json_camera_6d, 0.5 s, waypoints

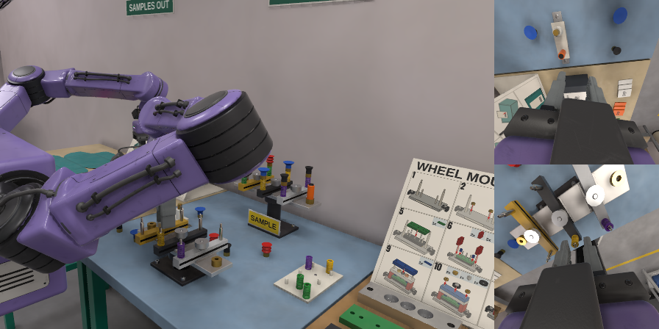R -171 114 814, -3 96 28, 45 26 -86, 25. L -267 -2 1099, -3 96 27, -87 11 -49, 38. Base. Camera 477, 4 -96 -27
{"right": {"position": [-0.171, 0.114, 0.814], "rotation": [0.894, -0.094, 0.439, 0.448, 0.262, -0.855], "gripper": 0.025}, "left": {"position": [-0.267, -0.002, 1.099], "rotation": [0.496, 0.247, -0.832, -0.867, 0.105, -0.486], "gripper": 0.038}, "base": [0.000, 0.000, 0.000]}

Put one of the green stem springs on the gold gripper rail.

{"right": {"position": [-0.049, 0.114, 0.801], "rotation": [0.676, -0.182, 0.714, 0.736, 0.212, -0.643], "gripper": 0.025}, "left": {"position": [-0.265, -0.001, 1.098], "rotation": [0.496, 0.248, -0.832, -0.867, 0.105, -0.486], "gripper": 0.038}, "base": [0.000, 0.000, 0.000]}
